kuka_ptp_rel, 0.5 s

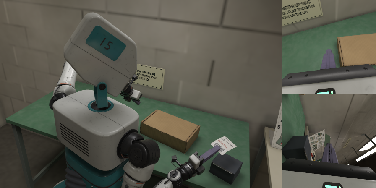R joints -25 -2 12 128 -96 -7 -161, 465 -370 165, 92 -31 26, -30 -11 95, 0. L joints 128 36 -125 125 -116 68 102, 522 172 179, 67 9 -74, 14 -99 0, 0. Torso joints 333. Camera -457 -604 901, 70 54 -47, 63 -77 5

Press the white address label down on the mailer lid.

R: PTP_REL {A1 2.23, A2 25.18, A3 -21.15, A4 0.39, A5 17.66, A6 -25.44, A7 -10.08}
R: GRIP(2.2)
L: PTP_REL {A1 -0.24, A2 -0.34, A3 0.25, A4 -1.06, A5 0.84, A6 -0.43, A7 -0.76}
SET_torso({t1 1.0})
